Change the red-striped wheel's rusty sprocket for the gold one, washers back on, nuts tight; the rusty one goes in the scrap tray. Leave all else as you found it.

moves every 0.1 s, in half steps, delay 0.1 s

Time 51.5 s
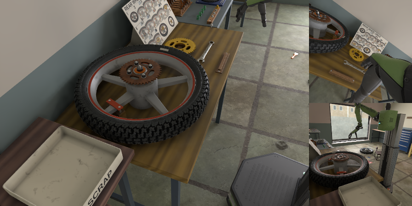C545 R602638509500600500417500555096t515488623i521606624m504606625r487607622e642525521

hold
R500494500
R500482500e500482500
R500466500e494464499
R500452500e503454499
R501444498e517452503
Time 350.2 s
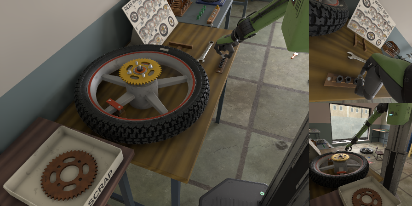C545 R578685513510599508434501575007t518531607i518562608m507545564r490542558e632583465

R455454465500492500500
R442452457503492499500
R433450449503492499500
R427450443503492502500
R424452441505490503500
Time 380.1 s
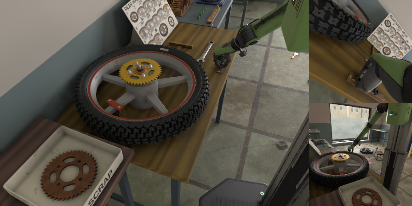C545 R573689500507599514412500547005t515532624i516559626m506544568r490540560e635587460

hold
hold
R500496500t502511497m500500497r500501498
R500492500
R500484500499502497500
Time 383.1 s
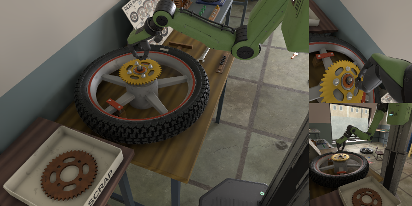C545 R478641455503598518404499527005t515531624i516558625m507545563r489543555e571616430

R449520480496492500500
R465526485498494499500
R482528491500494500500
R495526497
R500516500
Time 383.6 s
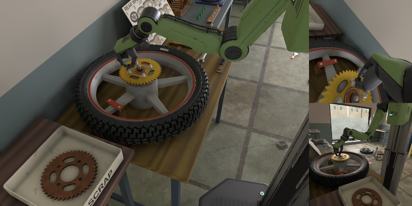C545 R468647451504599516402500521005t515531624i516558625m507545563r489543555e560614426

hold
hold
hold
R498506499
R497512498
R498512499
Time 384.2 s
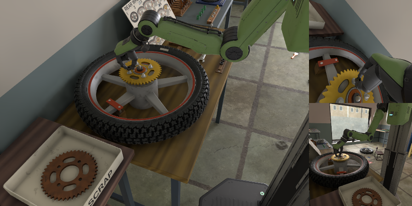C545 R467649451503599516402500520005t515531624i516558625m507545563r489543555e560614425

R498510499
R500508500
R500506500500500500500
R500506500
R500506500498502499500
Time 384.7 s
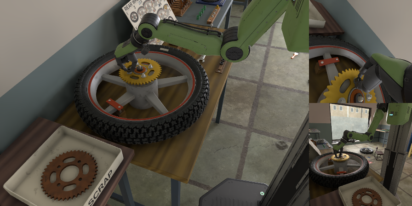C545 R467651451503599515402500520005t516531624i516558625m507545563r489543555e560614425

R499506502493512500500
R500506504486522503500
R500504504482528506500
R501504503482530506500
R502506504481530507500
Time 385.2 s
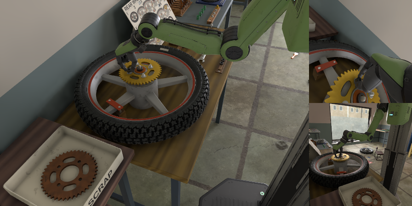C545 R467651451502600505406500535005t514531624i516558625m507545563r489543555e560614426

R502506504484528507500t502509498i501493498
R503504502491518504500t501503499i500498499
R504504500t500499500i500501500
R503504499501500498500t501497500i500502500
R503502499501496498500t501496500i500502500
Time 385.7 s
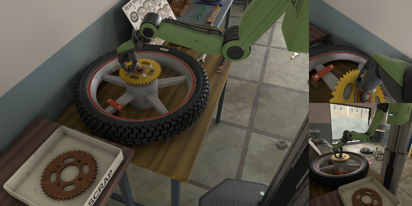C545 R467651451498600496413500549007t514530624i516560625m507545563r489543555e561614427

Rt500495500i499503500
Rt500499500
R500500500500500500500
Rt500501500i500503500m500500502r500499502
R500498500499502502500t500499500i500504500m500500504r500499505
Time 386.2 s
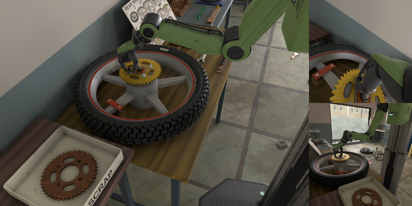C545 R468652451499600496412501548012t515527624i515563626m507545563r489543555e561614427

R502488501495510509500i500504500m500499504r501497506
R505478503489520517500m500499507r501498507
R513470506486526522500m500500504r500499505
R529464511488528523500m499501504r500500504
R554460524491530523500m500500502
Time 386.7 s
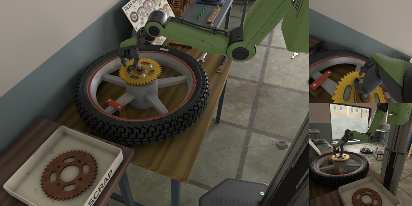C545 R469647452485598490421494561015t514526624i515568626m507544570r490540564e566616427

R578462537493530519500m500500502
R593470543494530517500m500500502
R598480547494530517500
R599492549492528516500m500500502
R597502553492526514500
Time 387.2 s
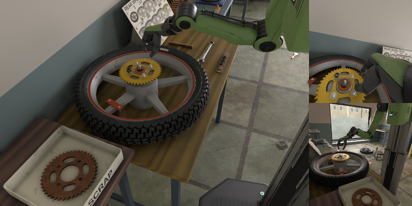C545 R491638462465593491443486581015t514526624i515568626m506544573r490540566e591616439

R595510556491524511500
R592518557490522508500
R587526556487518506500
R586532558486516503500
R585536557487512499500
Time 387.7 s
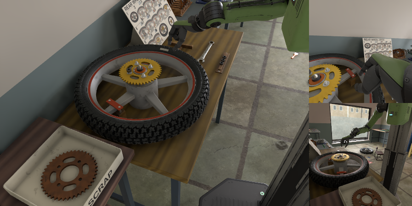C545 R515643477455589490460490591015t514526624i515568626m507544574r490540566e619597460

R583538556487508494500
R580542557489502491500
R579544556491498488500
R581546552493494484500
R583548549497488482500
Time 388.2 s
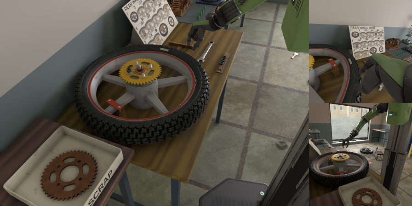C545 R537654491462591482463502593015t514526624i515568626m507544574r490540566e626571477

R584548547504482479500
R584546543509476477500
R584546540513472480500
R584548535514472481500
R583552533513476487500
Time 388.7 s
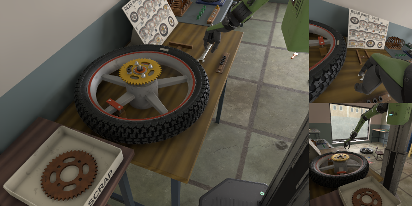C545 R560667503483597482446506584015t514526624i515568626m507544574r490540566e628563479

R581554529510480492500
R566550522509486496500
R547542515507490500500
R526534507506494501500
R507528500505496503500
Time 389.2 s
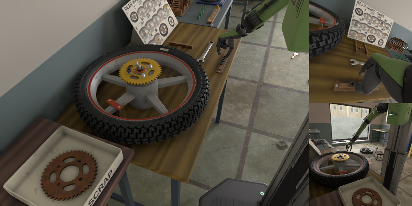C545 R578680509490599488434502575015t514526624i515568626m507544574r490540566e634573471

R499516497
hold
hold
R495504497508494495500
R493508493515486488500
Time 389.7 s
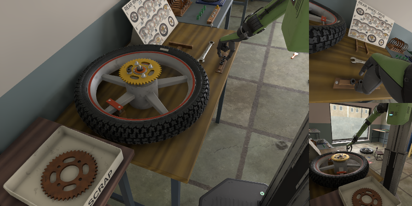C545 R578683509489599490433500574015t514526624i515568626m507544574r490540566e634578468

R492508490517484484500
R494506491517484484500
R494506491517484484500
R494508491516484486500
R493514493511490490500
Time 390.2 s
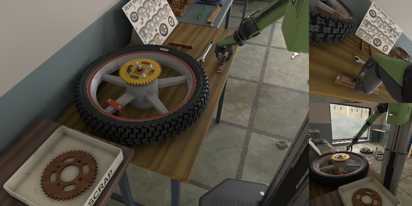C545 R577685508503600505423500563015t514526624i515568626m507544574r490540566e634581466

R493520493509496494500
R496520495505500496500
R498514496504500498500
R501508498
hold
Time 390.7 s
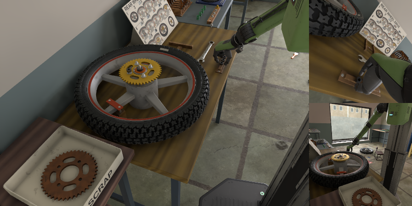C545 R575689506508599510421500561015t514526624i515568626m507544574r490540566e633586462

R500500500
Rt501503501i500495500
Rt501504501
Ri500494500
Rt500505500i500494500
Rt500506500i501494500
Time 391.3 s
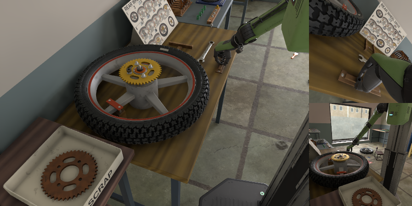C545 R575689507508599510421500561009t515529625i515563626m507544574r490540566e633587462

Rt500506500i501494500
Rt500504498i501495498
Rt501508497i501491497m500500498r500500498
Rt501512495i502488495m500500497r500500497
Rt501513496
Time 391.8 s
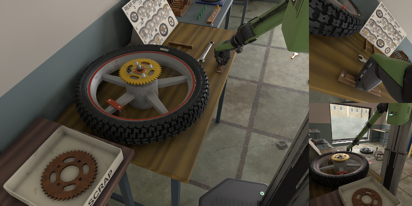C545 R576689507508599510421500561005t515532625i516559626m507544573r490540565e633587462

Ri502488496m500500497r500500497
Rm500500497r500500497
Rm500500497
Rm500500497r500501497
hold
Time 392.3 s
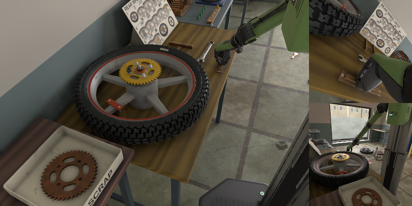C545 R576689507508599510421500561004t515532624i516559626m507544569r490540560e633587462

Rm500500497r500501497
hold
Rt502512497m500500497r500501498
R501496498
R501492498m500500497r500501499
R502484501498500499500
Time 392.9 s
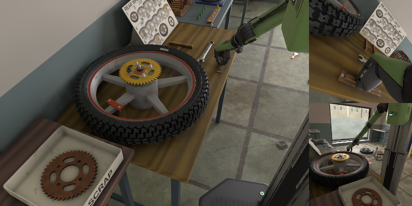C545 R576689506508599510420500561005t516532624i516559626m507544564r490542556e633586462

R500476500499500497500
R493466496500500496500
R486460492501498494500
R474454481501498494500
R461450471503498495500
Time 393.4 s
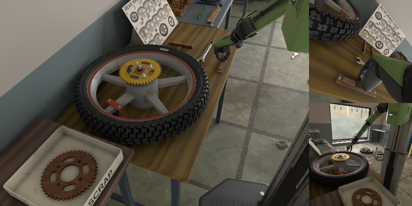C545 R574682506511599510420502560005t516532624i516559626m507544563r490543556e634579467

R449444461505498496500
R441442454507496497500
R434442447507494500500
R429442444508494503500
R425446442508494503500
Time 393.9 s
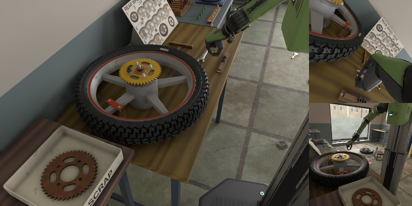C545 R558666494513598516418501557004t516532624i516559626m507544563r490543556e631574473

R424450441510492504500
R422454440507492504500
R422458440505490503500
R419462441505490503500
R416464441502488504500
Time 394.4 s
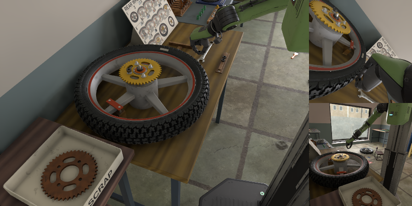C545 R540655481509597523415496552004t516532624i516559626m507544563r490543556e628588465

R415468440501488503500
R414472442499488502500
R414474442496486502500
R413476444494486501500
R413480444493486500500
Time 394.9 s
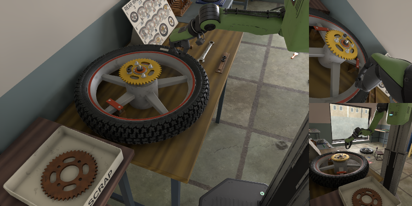C545 R517646465505597524410494542004t516532624i516559626m507544563r490543556e611610446

R413484444491484499500
R415488447491484499500
R420492451491486499500
R429500456491488499500
R437506461491488499500
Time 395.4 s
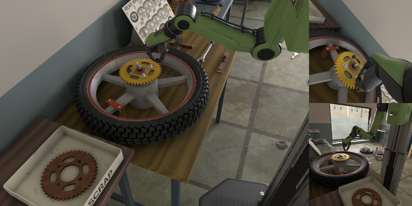C545 R494642451503598517405497530004t516532624i516559626m507544563r490543556e585619429

R451512470494490499500
R464518478496492500500
R481524486497494501500
R493524493
R499516497
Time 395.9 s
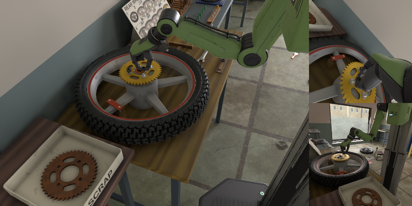C545 R482647444503599513402500522004t516532624i516559626m507544563r490543556e574619422

R500504500500500500500
hold
R500500500
hold
R500506500
R497510501
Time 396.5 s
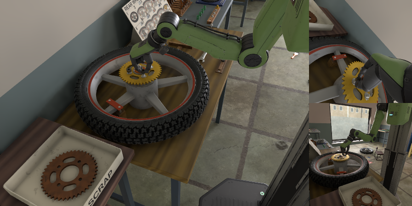C545 R482648444503599513402500522004t516532624i516559626m507544563r490543556e574619422

R497512501
R497508501
R500508500
R500508500
R500506500
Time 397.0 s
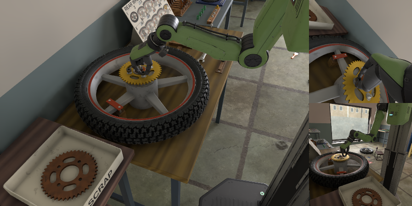C545 R482651444503599513402500522005t516532625i516559626m507544563r490543556e574619422

R500504500498502499500
R499504502493512500500
R501504503486522503500
R502504504482528506500
R502504504482528506500
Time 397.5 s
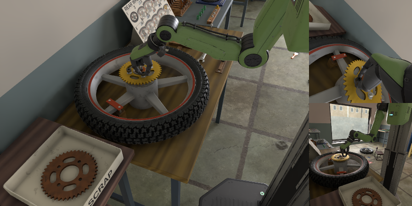C545 R482651444502600508404500529005t515532625i516559625m507544562r490543556e574619422

R502504504481528507500
R502504504483528508500t502510497i501491497m500501500
R502502504490518505500t501503499i500497499m500501500
R502502501t500499500i500501500m500499500
R502502501501500498500t500498500i500502500m500499500
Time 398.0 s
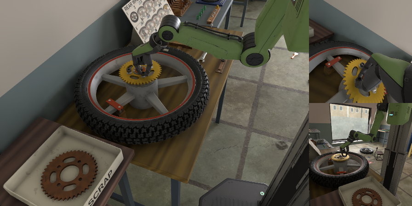C545 R482651444496600494414500550006t515532624i516559626m507545562r490543556e576619423

R500502500501496498500t500499500i500501500
R497500501503496499500t500498500i500501500
R494500501503496499500t500494500i499507500m500500502r500499502
R492500502504496498500t500486500i499515500m500499505r500499505
R491500504504496498500t500486500i499516500m499499508r500498506
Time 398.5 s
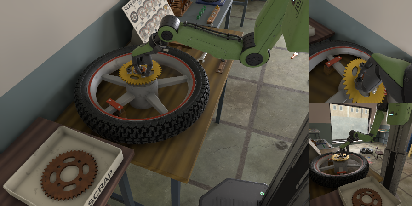C545 R482652445497600495412500548010t515528625i516563626m507544563r490542556e576619423

R491500504503496499500t500491500i500511500m499500508r500498506
R492500502503496499500m500500506r500499505
R492500502503496499500
R493500503503496499500m500500502r500500502
R493500503
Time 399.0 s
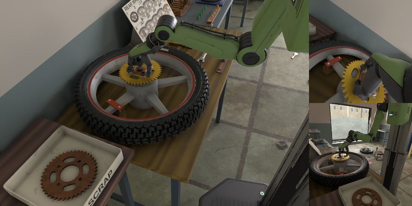C545 R479652446499600498410500545031t515515625i515579626m507543573r490540565e573618424

R492500502r500500501
R488500497498500499500
R482500491497500501500
R475500494i500504500
R472500499i500506500
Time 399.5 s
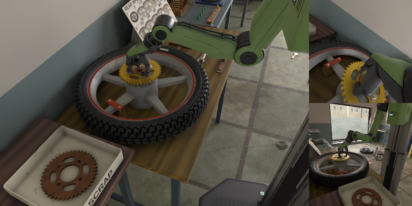C545 R477652445499600497410500544030t514514625i515574625m506543574r490540566e571618423

R471500508i500508500
R473502516t501506499i499511500
R483502524503500499500t500508499i498512500
R493502531504500498500t499509499i498512500
R507500528504500498500t495508500i498507500
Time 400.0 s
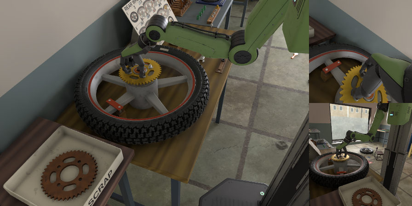C545 R472652446499600498410500544035t519512624i516579625m506543574r490540566e566616424

R517500518504500498500i499499500
R523500505t496500500i500495500
R521500496t497497500i500494500
R519502488t499495500i501496500
R517500484t501494500
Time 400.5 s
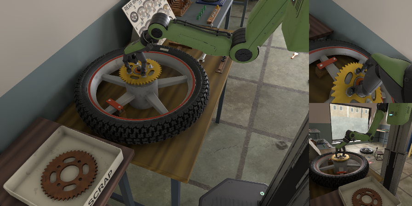C545 R476652450500600500410500544027t513521624i514582625m506543574r490540566e569617426

R512500481497500501500t502494500i501496500
R505500477496500502500t503493501
R494500475496500502500t504494501i502495500
R486500477496500502500t505496501i503495501
R474500481497498501500t506499501i503498501
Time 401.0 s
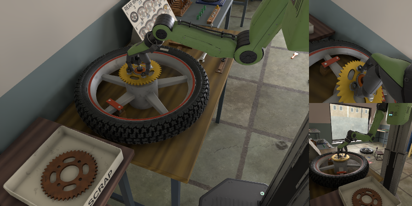C545 R478652447499600498410500544032t511513624i513578625m506543574r490540566e571618424

R469502493t504501500
R469502504t503503500i501506501
R472502515t502506500i500509501
R478500524503500499500t500508500i499512501
R488500530504500498500t498509500i498511500
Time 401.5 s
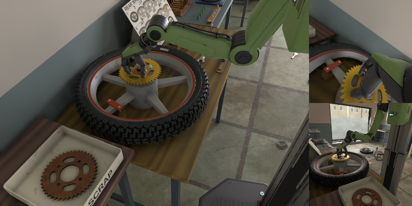C545 R472652445499600497410500544034t519509625i518572626m506543574r490540566e566616423

R502500534507500497500t495507499i498508499
R519500530507500497500t494503499i498501499
R531496519506500499500t497499500i499497500
R534496507506500499500t499497500
R522498502i500497500
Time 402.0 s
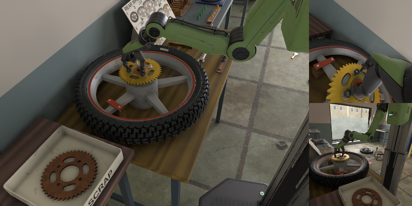C545 R475652453501600502410500544030t515518624i515582625m506543574r490540566e567616428

hold
hold
R500500500
R499500497
R496502488497500501500
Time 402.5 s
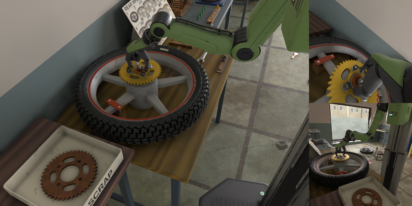C545 R477651453502600503410500544031t515515624i515578625m506543574r490540566e570617428

R493504481494500501500
R499504478
R508502479496500502500
R509502477496500502500
R502500478496500502500t502500500i501500500
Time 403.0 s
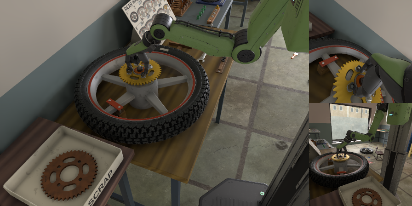C545 R477652449501600500410500544031t514515624i514579625m506543574r490540566e571617426

R492500479496500502500
R482500480496500502500t503500501
R475502487i502503501
R472502497
R471504508t502505500i501508501
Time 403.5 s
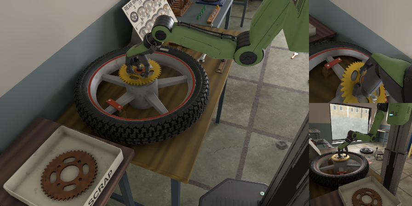C545 R477652445498600497410500544032t514511625i515573625m506543574r490540566e570618423

R473504516t502507500i500511501
R481502523503500499500t500509500i499513501
R492502528504500498500t498509499i498513500
R505502526505500496500t495508499
R516502519504500498500t493503499i498500500
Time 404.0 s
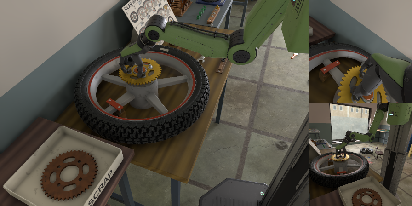C545 R471652448499600498410500544031t521517625i516583626m506543574r490540566e566616425

R524500508i499495500
R523500498t497497500i500494500
R521502489t499494500
R517500484t500493501
R510500480497500501500t501493501i500496500
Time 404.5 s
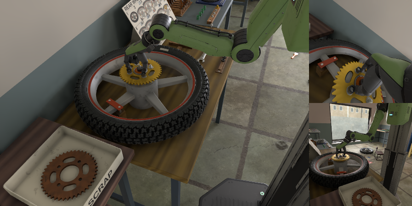C545 R477652450500600500410500544027t512521624i515582626m506543574r490540566e570617426

R505500477496500502500t503493501i501495500
R494500475496500502500t504494500
R485500479t505496500i502495500
R474500484497498501500t505499500i503498500
R471500494t503501500i502503500
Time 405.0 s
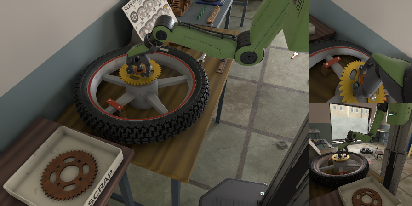C545 R478652446499600497410500545032t514511624i514574625m506543574r490540566e571618424

R472502507t503503500i501506500
R476502516503500499500t501505500i500509500
R485500524t499506500i499511501
R493500526504500498500t497507500i498511501
R504500528506500499500t495508500i498510501
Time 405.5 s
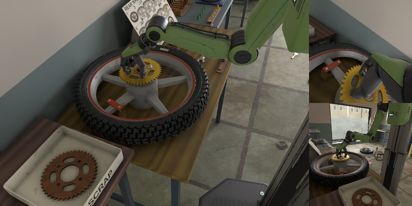C545 R472652446499600498410500544034t520510624i518574625m506543574r490540566e566616424

R515502526t492506500i498506500
R524502515503500499500t491502500i498500500
R526502500501500498500t492497500i499496500
R522500488t495494500
R513498482t498495500i500497500
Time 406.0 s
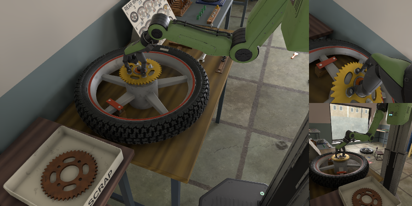C545 R476653451500600500410500544028t513520624i515582625m506543574r490540566e569617426

R507500481497500501500t500495500i500497500
R502500478496500502500t502496500i501496500
R493500477496500502500t504497500i502495500
R485500479496498502500t505498500
R474500484t504500500i503500500
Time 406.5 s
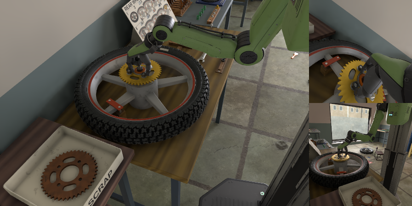C545 R478652447499600498410500545032t511514624i514577625m506543574r490540566e571618424

R470500496t505502500
R471500508500500500500t503504501i501506501
R475500518t502506501i500509501
R484500523503500499500t500508500i498511501
R490502527504500498500t498509500i498512501
